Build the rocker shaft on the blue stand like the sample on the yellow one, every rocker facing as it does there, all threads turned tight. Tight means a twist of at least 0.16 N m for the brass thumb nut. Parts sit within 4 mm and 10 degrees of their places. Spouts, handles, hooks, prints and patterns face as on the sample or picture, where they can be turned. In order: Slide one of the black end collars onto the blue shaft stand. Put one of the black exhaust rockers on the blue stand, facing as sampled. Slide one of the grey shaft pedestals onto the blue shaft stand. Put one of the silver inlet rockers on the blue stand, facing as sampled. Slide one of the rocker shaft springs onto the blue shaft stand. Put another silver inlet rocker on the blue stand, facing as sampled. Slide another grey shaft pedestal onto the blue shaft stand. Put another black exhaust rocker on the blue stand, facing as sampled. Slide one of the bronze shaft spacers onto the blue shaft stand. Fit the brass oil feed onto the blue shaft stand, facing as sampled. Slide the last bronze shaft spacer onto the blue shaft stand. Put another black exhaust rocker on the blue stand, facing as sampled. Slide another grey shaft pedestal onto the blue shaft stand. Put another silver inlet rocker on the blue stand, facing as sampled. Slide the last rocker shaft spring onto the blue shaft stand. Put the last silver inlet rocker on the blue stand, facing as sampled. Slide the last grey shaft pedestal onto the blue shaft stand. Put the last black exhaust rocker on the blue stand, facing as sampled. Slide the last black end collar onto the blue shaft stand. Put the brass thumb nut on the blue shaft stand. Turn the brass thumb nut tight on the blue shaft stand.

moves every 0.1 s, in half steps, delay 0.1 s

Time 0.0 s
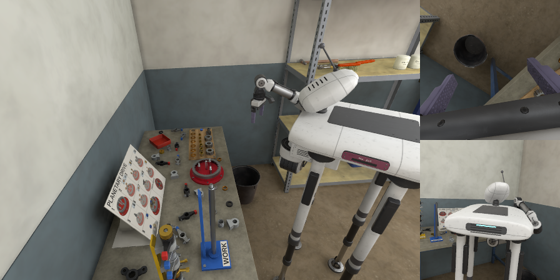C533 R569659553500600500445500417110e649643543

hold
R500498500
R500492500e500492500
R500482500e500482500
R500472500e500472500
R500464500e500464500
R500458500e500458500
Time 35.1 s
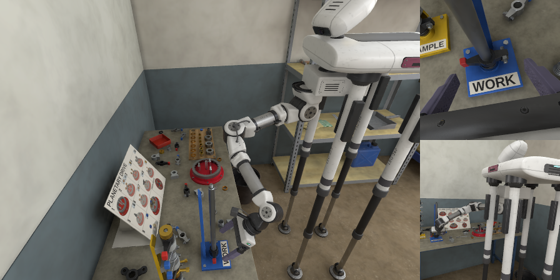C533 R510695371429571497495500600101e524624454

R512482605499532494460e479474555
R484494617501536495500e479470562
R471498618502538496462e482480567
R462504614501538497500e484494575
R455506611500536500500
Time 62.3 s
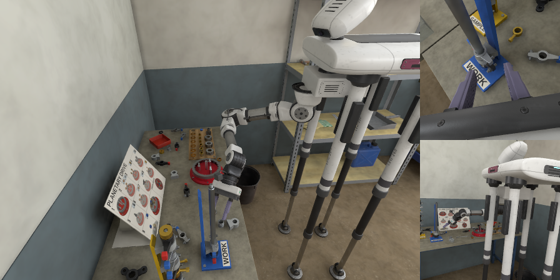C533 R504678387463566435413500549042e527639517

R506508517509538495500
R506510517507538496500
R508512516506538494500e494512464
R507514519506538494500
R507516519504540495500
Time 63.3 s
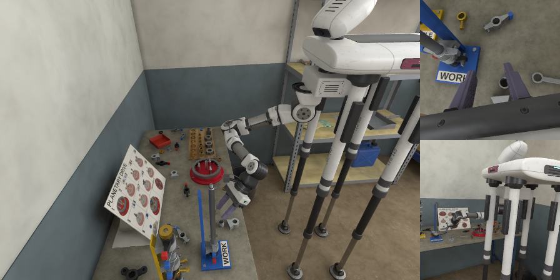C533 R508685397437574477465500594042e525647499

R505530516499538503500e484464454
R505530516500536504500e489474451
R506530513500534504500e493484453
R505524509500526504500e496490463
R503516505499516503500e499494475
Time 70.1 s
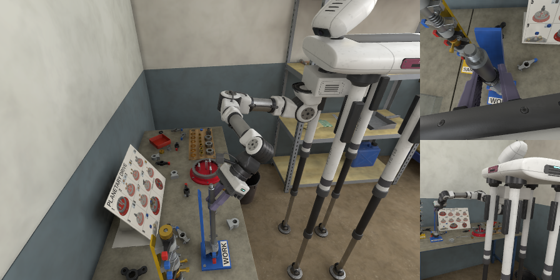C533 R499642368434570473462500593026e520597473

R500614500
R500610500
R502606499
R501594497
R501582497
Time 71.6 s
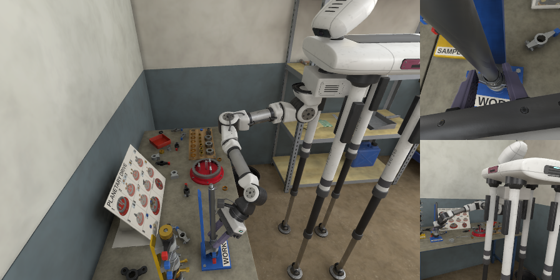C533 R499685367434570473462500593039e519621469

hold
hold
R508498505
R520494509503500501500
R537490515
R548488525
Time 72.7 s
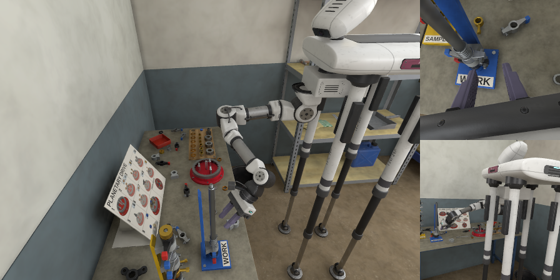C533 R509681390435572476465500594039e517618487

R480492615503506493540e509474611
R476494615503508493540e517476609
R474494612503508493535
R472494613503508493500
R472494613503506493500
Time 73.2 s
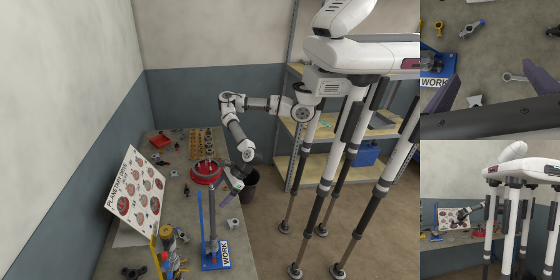C533 R503679417438576481470500596103e521613511

R474494612501506495500e550468606
R473494610501508495500
R471494611503508493500
R472494613502506492500
R472494613501506495500e575468586
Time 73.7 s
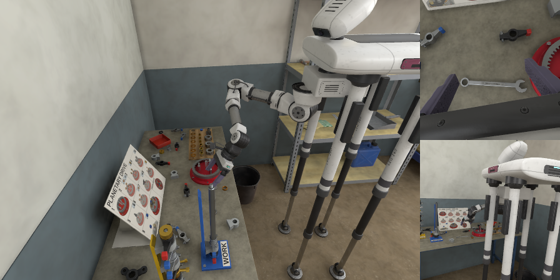C533 R496678446442580486476499597103e534606538

R471496611501508495500e573466570
R471498611501508495500e574470565
R468500610502508496500e573476559
R468502610501506497500e571480548
R468506610501506497500e567484541
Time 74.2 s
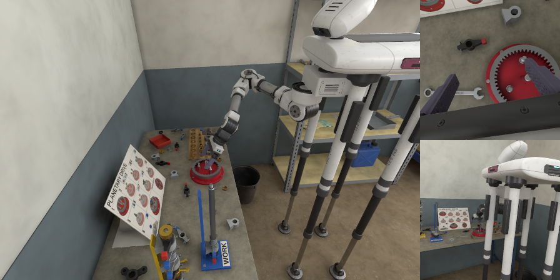C533 R488677475445583491482499598103e554598557

R467506611500508500500e563486534
R466508609501508502500e554492528
R465512608501506502500e550494526
R463512609499506503500e541496517
R462516607499508503500
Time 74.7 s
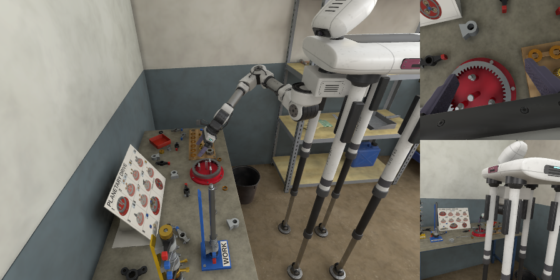C533 R479680504444583494488499599103e569595566

R461518605500508504500
R461520605500506507500
R461522605500506507500e521514511
R459524606500508507500e508510505
R458522605500508507500e502516503
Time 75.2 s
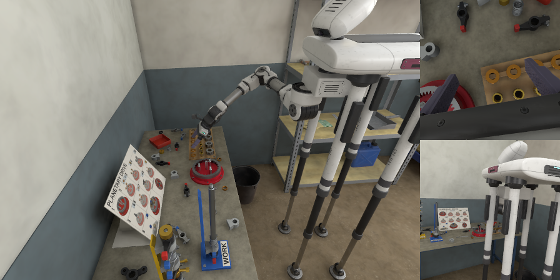C533 R469685532440580497494499600103e577598570

R458522605500506507500e499520503
R461524605500506507500e494524501
R460524604501508509500e487522498
R460524604502508508500e482530497
R458522605502506508500e481534495
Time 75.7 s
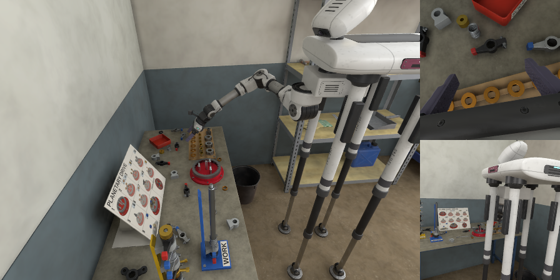C533 R458691559435576501501499600103e576602570

R458522605500506507500e484550496
R460520601500508507500
R464522592501508506500
R474518569501504506500
R485512544500502504500
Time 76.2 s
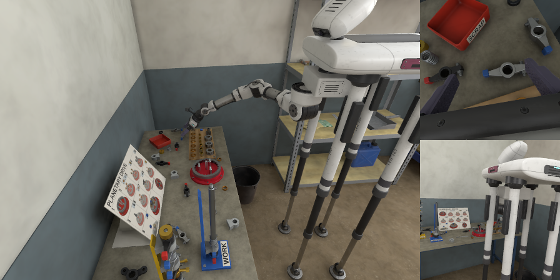C533 R448697584431572505506499600103e571617569

R492504521
hold
hold
hold
R497508502
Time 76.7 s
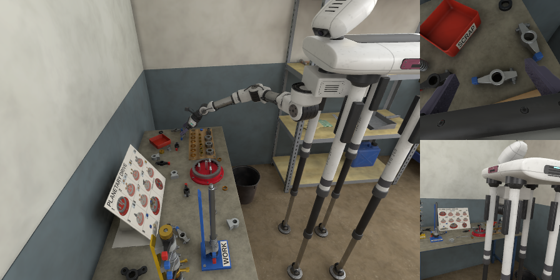C533 R446698588430571505507499600103e570623568

R494518501
R491534501500502500500
R491542501
R495542499
R498532501
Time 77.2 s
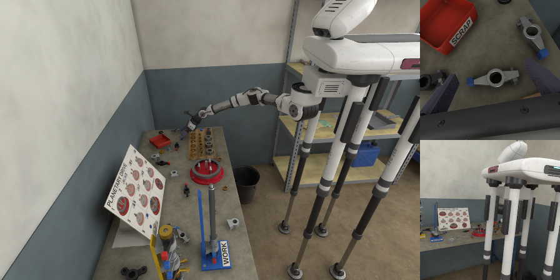C533 R444705589430571506507499600103e568628566

R500522500
R500514500
hold
hold
R500500500500500500473
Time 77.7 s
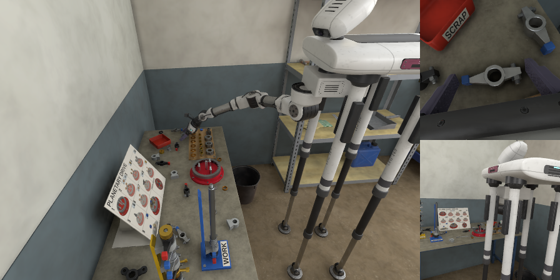C533 R444709589430571506507499600103e566632565

hold
hold
hold
hold
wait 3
R500490500
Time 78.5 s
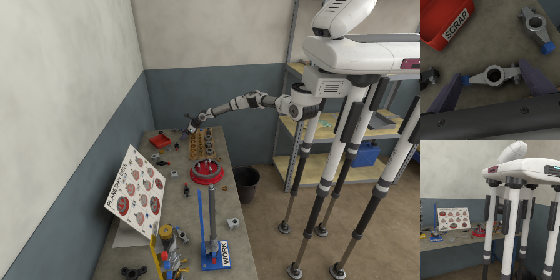C533 R444709589430571506507499600087e566632565

R500478500
R501458495
R505444485
R512432465
R520428441
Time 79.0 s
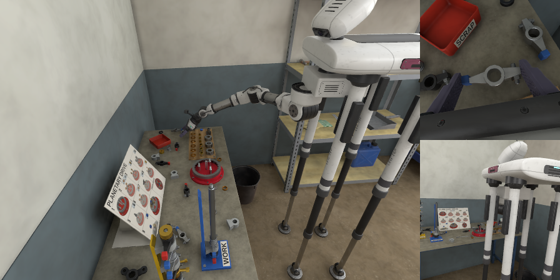C533 R445700587430571506508499600087e568625567

R529430420499498498500
R532436410e518404503
R534442405499498498500
R533444403500498500500
R534446402500498500500
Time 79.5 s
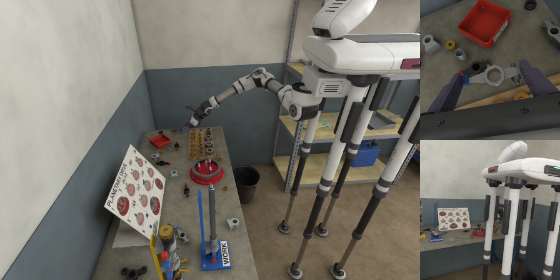C533 R453683565430572505507499600087e573600569

R533448400
R533448400500498500500e520474502
R532448401e510470497
R533448400499498498500
R533450400499498498500
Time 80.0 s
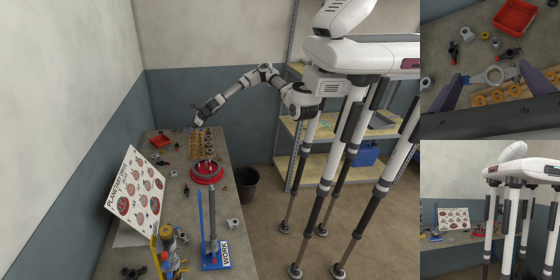C533 R462670540430572505506499600087e580593570

R533448403
R534450402500498500500e489468486
R533450400e488484491
R533450400500498500500e482500494
R534450402499498498500
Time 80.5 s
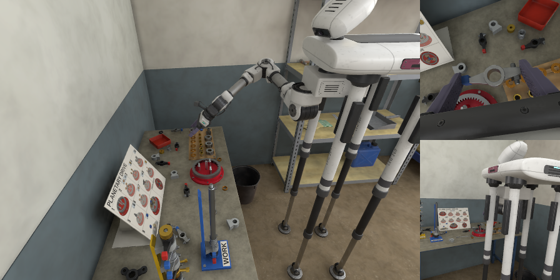C533 R472655511431572504505499600087e577587567

R533450403e469494488
R533450400500498500500e461504486
R533450403500498500500e457494479
R533450403e450480467
R534448402500498500500e442494465
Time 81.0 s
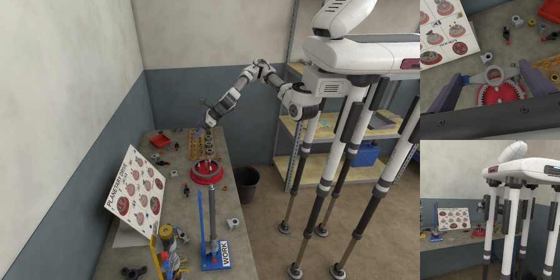C533 R480644489431572503503499600087e570586564

R534450402e437498461
R533450403499498498500e435488450
R533450400e426498444
R533450400e426492432
R533454400500498500500e425498426
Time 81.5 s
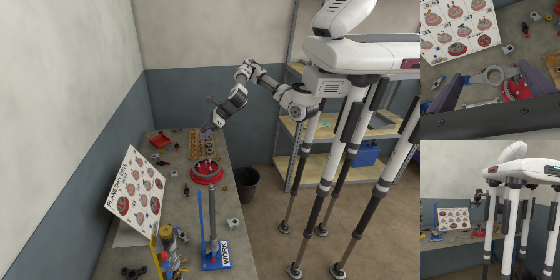C533 R489630463431573502502499600087e553583552

R531456400e426498416
R529460396500496500500e434488409
R527464393
R527466393
R524470392500498500500
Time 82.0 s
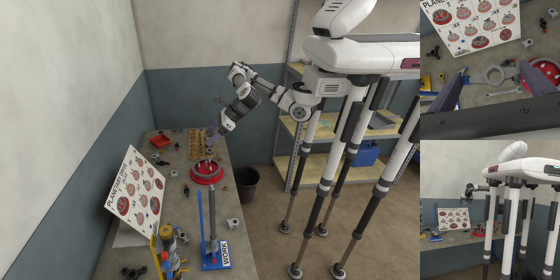C533 R498619433431573501500499600087e533578523

R521472392498496501500
R520476390498496501500
R519480388499496503500
R515484386
R512488385499496503500
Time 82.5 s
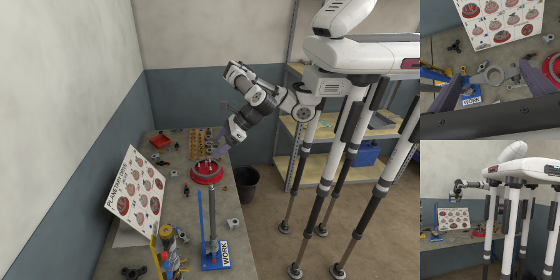C533 R502613407430572499498499600087e528572500

R512490385
R511492386499494503500
R511494386
R509496392499496503500
R507496400498496501500
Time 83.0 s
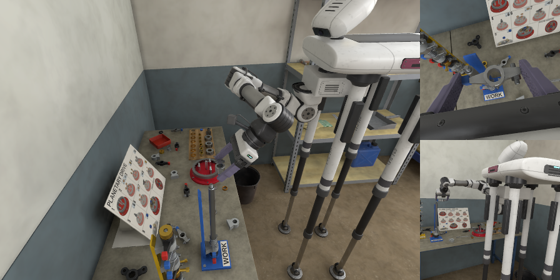C533 R506611374429571497495499600087e530572465

R504498425498496501500
R502498452
R501498478
hold
hold
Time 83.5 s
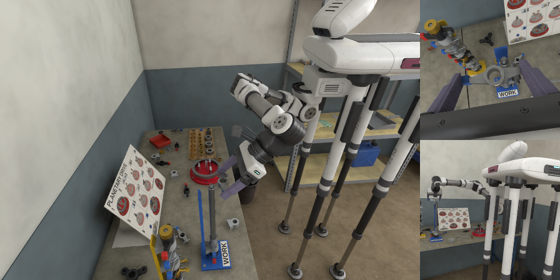C533 R507611362429570495493500600087e533573455

R486500508
R473502514501500502500
R459510520
R457516521
R470522516
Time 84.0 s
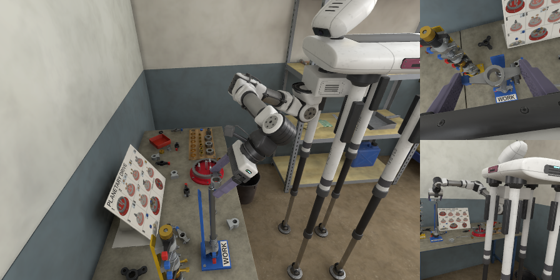C533 R499613366429570495493499600087e530575459

R490524506
R500528500
R500534500
R500554500
R501578502
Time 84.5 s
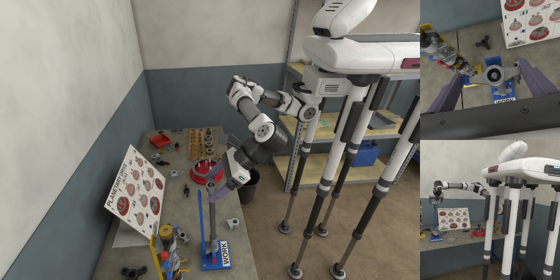C533 R498620367429570495493500600087e529577460

R500596500
R500608500
R498612501
R498612501
R498610501
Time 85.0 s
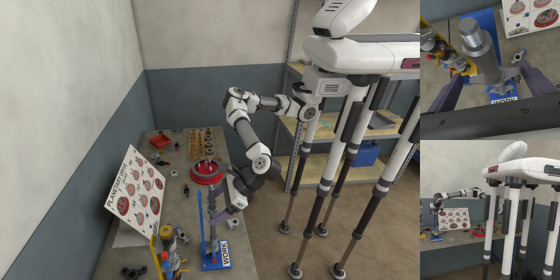C533 R498647367429570495493499600087e525589458

R500606500
R501596502
R501582502
R500564500
R498550501
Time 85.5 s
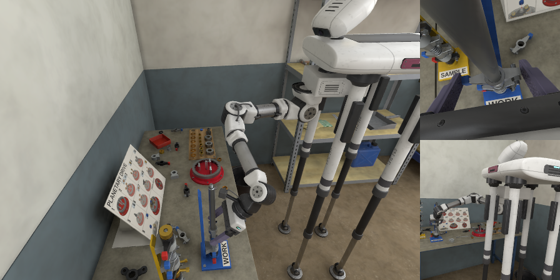C533 R498672367429570495492500600087e523603455

R498534501
R498520501500498500514
R498508501
hold
hold
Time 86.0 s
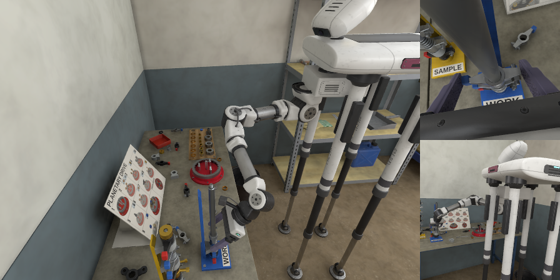C533 R498679367429570494491500600087e523607454

R501500502
hold
hold
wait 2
R509498499
R519494500
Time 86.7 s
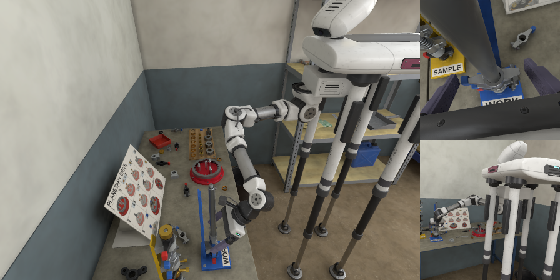C533 R498679367429570494492500600101e523607455

R539490502
R555490506
R572496519500498500500
R579506539501496502460
R568524562501490502460
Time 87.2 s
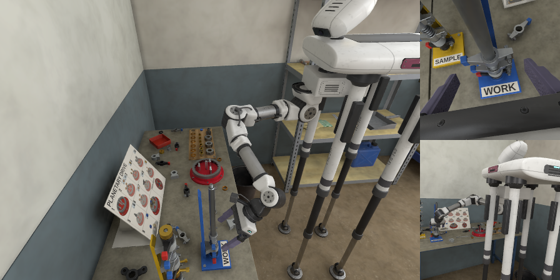C533 R510677369429570494491500600101e523606454

R549542580500486500460
R532554593500484500460
R526558594502482499473e483508569
R521556590501482497500e485504572
R517550583501484497500e489506567
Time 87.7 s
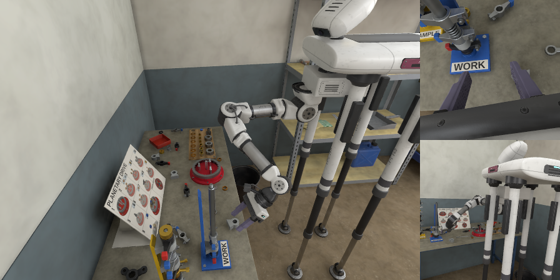C533 R522687389430569485478499598061e519608468

R512538563502490499500e493504546
R508526540500494500500
R503512517500496500500
hold
hold
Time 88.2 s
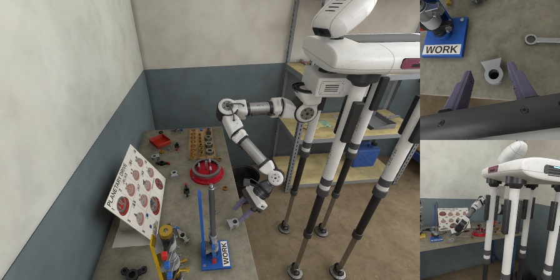C533 R525696404432570478469500595053e518609479

hold
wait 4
R495508499
R489520497
R486536497
R487546498
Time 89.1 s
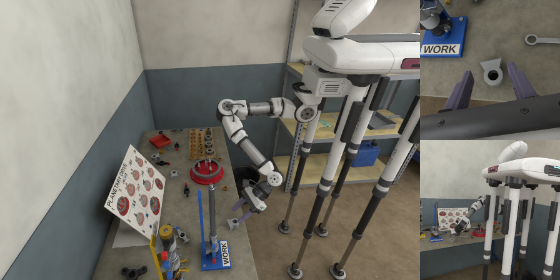C533 R524698403432570478469499595053e518610479

R492546498
R497538499
R500526500
R502516499e500506496
Re500498493
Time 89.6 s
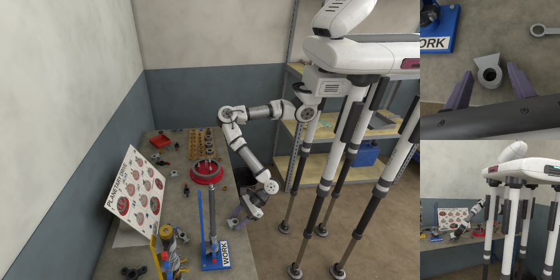C533 R522708403432570479469499595053e518617478

R500502500
hold
R498500501500500500472
hold
hold
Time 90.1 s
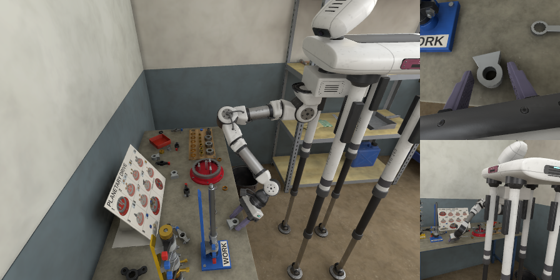C533 R522709403432570478469499595053e518617477

hold
hold
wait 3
R500490500
R500480500
R499462498
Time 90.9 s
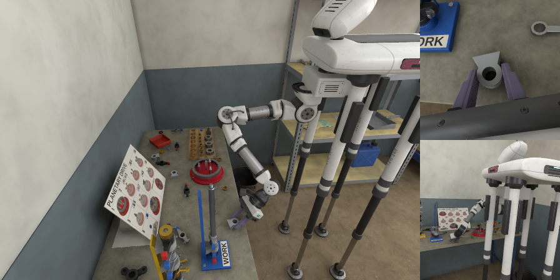C533 R522708403432570478469499595036e518617477

R501444495
R498422485499502498500e502450503
R495408477500504500500e502438499
R494400471500506500500e506440491
R494396466500508500500e506442491
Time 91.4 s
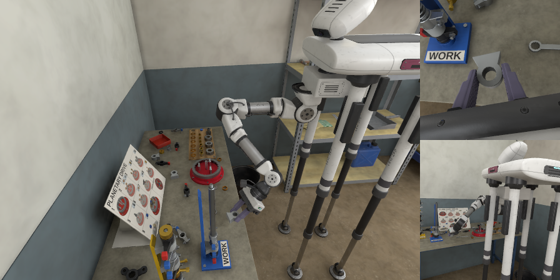C533 R521692400432570479470500596036e518606478

R493396462500508500500e509444488
R492392460500508500500e511444487
R494394459500508500500e513448483
R492396460499508503500e515450479
R492396460499508503500e515454479
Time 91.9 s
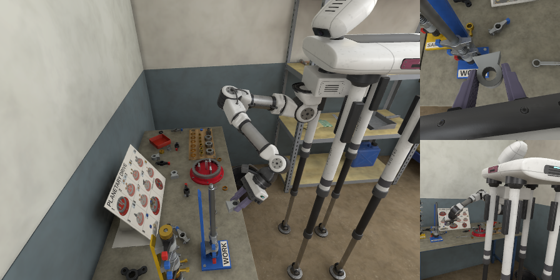C533 R520665390431571484477500597036e520592475

R492396460500508500500e519454477
R494396459500508500500
R492396460500508500500
R494396459500508500500
R492396460500508500500
